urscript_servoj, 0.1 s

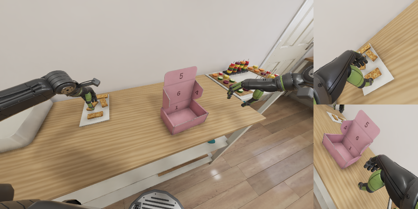R joints 79 66 -63 85 115 -68 -41, 528 -313 174, 11 17 -98, 55 81 21, 51, tips 15 14 124, 21 80 125, 4 80 125, -13 80 122, -28 83 109. L joints 99 80 -95 113 61 -73 61, 474 414 108, 0 0 -100, -91 -41 0, 51, tips 15 -13 124, 21 -80 126, 4 -80 126, -13 -80 122, -27 -82 109. Torso joints 383. Base. Head 8 43. Camera 104 11 497, 72 10 -68, 14 -99 0
servoj([1.3871, 1.1532, -1.1051, 1.4796, 2.0077, -1.1874, -0.7120]) # right
rq_move(119) # right
set_thumb([0.015, 0.014, 0.124]) # right
set_index([0.021, 0.080, 0.125]) # right
set_middle([0.004, 0.080, 0.125]) # right
set_ring([-0.013, 0.080, 0.122]) # right
set_little([-0.028, 0.083, 0.109]) # right
servoj([1.7261, 1.3911, -1.6649, 1.9670, 1.0653, -1.2758, 1.0680]) # left
rq_move(118) # left
set_thumb([0.015, -0.013, 0.124]) # left
set_index([0.021, -0.080, 0.126]) # left
set_middle([0.004, -0.080, 0.126]) # left
set_ring([-0.013, -0.080, 0.122]) # left
set_little([-0.027, -0.082, 0.109]) # left
set_torso([0.383])
set_base([0.000, 0.000, 0.0000])
set_head([0.1382, 0.7505])

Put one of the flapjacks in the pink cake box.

rq_move(117) # right
set_index([0.021, 0.081, 0.125]) # right
set_ring([-0.013, 0.081, 0.122]) # right
servoj([1.6703, 1.4099, -1.6882, 1.9505, 1.0186, -1.2098, 1.0882]) # left
rq_move(119) # left
set_thumb([0.015, -0.014, 0.124]) # left
set_ring([-0.013, -0.079, 0.122]) # left
set_head([0.1367, 0.7503])
